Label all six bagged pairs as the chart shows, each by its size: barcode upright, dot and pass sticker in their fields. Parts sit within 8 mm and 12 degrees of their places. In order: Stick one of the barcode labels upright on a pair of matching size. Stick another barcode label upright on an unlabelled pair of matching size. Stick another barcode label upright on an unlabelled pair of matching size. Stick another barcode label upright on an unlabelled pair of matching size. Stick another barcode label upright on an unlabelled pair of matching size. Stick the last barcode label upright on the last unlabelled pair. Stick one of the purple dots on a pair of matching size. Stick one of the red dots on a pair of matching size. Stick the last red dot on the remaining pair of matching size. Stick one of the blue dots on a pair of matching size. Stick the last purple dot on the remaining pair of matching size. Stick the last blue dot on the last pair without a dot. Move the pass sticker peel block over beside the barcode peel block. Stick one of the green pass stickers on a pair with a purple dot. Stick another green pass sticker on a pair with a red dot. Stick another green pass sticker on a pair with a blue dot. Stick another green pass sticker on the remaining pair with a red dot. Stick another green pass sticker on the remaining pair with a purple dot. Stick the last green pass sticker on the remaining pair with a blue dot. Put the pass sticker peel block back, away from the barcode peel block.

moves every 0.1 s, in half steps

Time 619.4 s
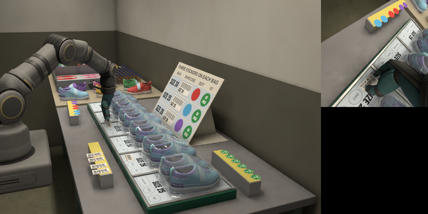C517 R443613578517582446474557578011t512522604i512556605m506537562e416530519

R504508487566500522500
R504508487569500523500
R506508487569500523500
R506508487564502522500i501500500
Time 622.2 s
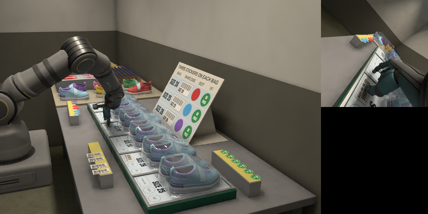C517 R443616581495599515470485594020t513522604i518573606m505537562e439530488

hold
R499498504
R496490511
R493492519
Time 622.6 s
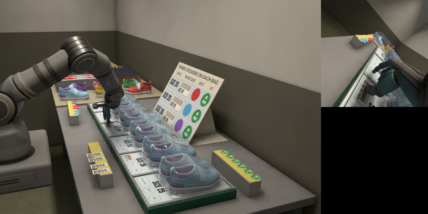C517 R442616582495599514470485594020t513522604i518573606m505537562e439530488

R491498522
R495508517
R497512509
hold
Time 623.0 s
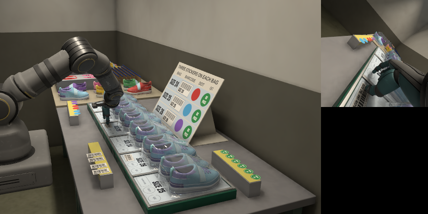C517 R441616585495599515470485594020t513522604i518573606m505537562e439531491

R502504500
R502492500496500499500
R500482502491500497500
R500480502491500497500
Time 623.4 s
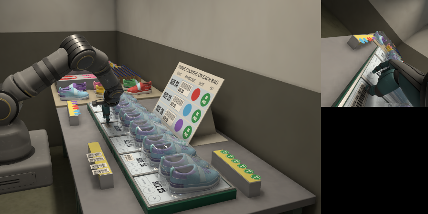C517 R441615585496599511469488594020t513522604i518573606m505537562e437529492

R500486500
hold
hold
hold
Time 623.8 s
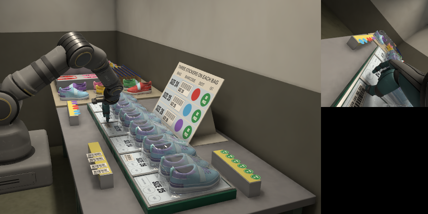C517 R441614585497599510469490595020t513522604i518573606m505537562e435527493

R500490498489484494500i495495500
R499478496478466489500i495489500
R496468490469450483500i496489500
R495464481462440478500i499489499
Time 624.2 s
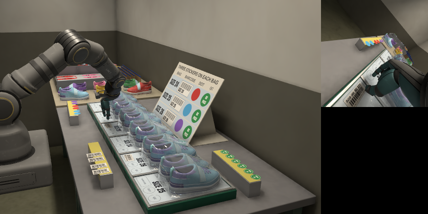C517 R441610584503600497450504586015t513522604i513563606m505537562e432526498

R491462469459432470500t500504499i500496499
R489462459457426462500t501515496i501488497m500500498
R488466449460422456500t500499500i500498500m499500500
R489470443466420453500t501506498i501491498m500500499
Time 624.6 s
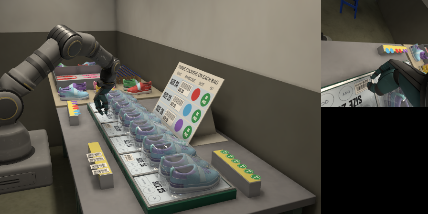C517 R440604576531593481423537552005t513528603i513555604m505537561e425523505

R488476437471420448500t499492502i499503501m500500501
R489480435477420445500t500501500i500499500
R489484433485420444500t500494502i499504502
R491490435491422443500t500496501
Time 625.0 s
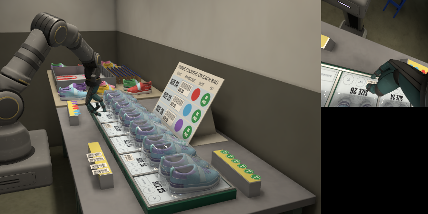C517 R439600566567574494426567507008t513525604i513555605m505537562e414513502

R494496440498428448500
R498502450503436455500
R502508461504448465500
R506512473506462475500
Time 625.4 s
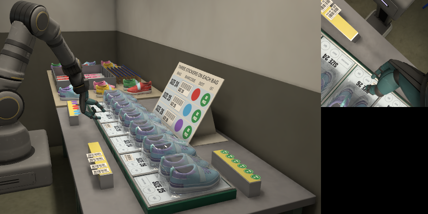C517 R440600558581554524449584485011t513523605i513557606m505537562e404504495

R504508485504478485500
R503504493
hold
hold
R502500500500500500500
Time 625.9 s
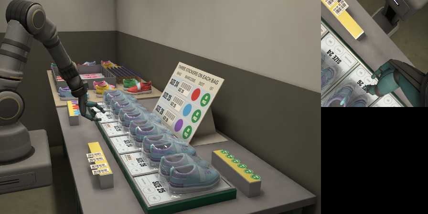C517 R440601557582549530454587482011t513523605i513557606m505537562e402503493

hold
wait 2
B498494500
B494484500
B489473500
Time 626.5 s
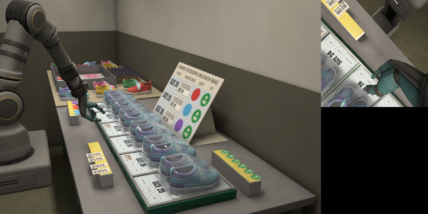C517 R440601555582550530454587482011t513523605i513557606m505537562e402503490

B485463500
B481454500
B478447500
B477443500
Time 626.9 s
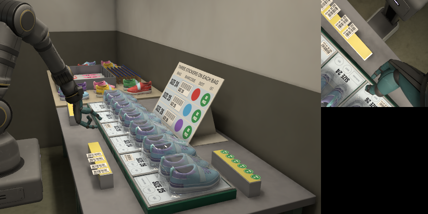C517 R440601534582549530454587482011t513523605i513557606m505537562e401503469

B476440500
B475439500
B476441500
B478446500
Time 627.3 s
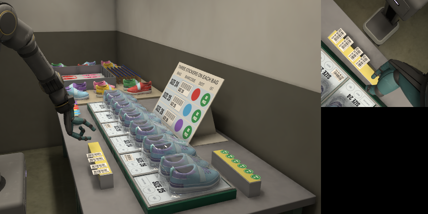C517 R439601506582549530454587482011t513523605i513557606m505537562e401503442

B481453500
B484461500
B488470500
R500500502 B493481500
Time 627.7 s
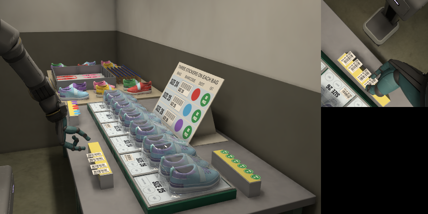C517 R439601487582549530454587483011t513523605i513557606m505537562e400503423

B497492500
hold
hold
hold
